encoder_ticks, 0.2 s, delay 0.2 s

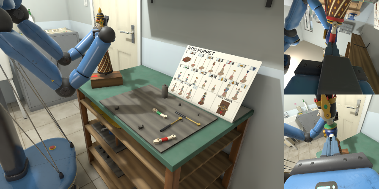R joints 1 27 116 79 -100 142, 515 -8 306, 7 96 -26, 100 -7 1, 4. L joints 17 29 98 103 -107 129, 527 134 299, -7 -100 0, 100 -7 1, 5. Torso joints 543. Base. Camera 335 -1132 520, 31 84 -45, 94 -35 0
2059,2360,3366,2942,908,3662,4,2240,2377,3166,3218,835,3510,5,543,0,0,2048

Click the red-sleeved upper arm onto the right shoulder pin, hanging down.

2060,2361,3364,2943,907,3660,28,2241,2378,3165,3220,834,3511,28,543,0,0,2048
